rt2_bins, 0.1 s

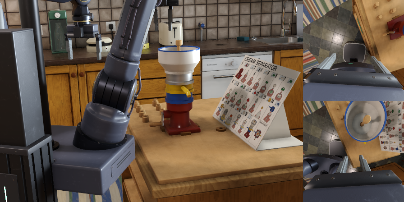R 379 -264 1213, 0 0 -100, 26 -97 0, 36. L 373 50 1107, 0 0 -100, 0 -100 0, 110. Base. Camera -998 -660 1328, 92 30 -26, 30 -95 -4

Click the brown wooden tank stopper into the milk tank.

0 126 128 128 128 128 128 171 128 128 128 128 128 128 0 128 128 128
